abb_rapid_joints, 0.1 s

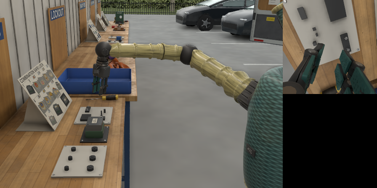R joints -52 107 -123 86 93 88 -39, 730 -693 140, 13 -10 -99, 74 -65 16, 33. Torso joints 546. Base. Camera 745 859 660, -15 -93 -33, -99 15 2
MoveAbsJ [-52.1,106.9,-123.1,85.9,92.6,88.3,-38.9], vmax, fine, tool0;
g_MoveTo 33.4;
Set_torso [545.7];
Set_base [0.0,0.0,0.0];

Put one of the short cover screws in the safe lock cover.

MoveAbsJ [-57.0,112.4,-123.3,75.3,97.7,86.6,-35.6], vmax, fine, tool0;
g_MoveTo 31.4;
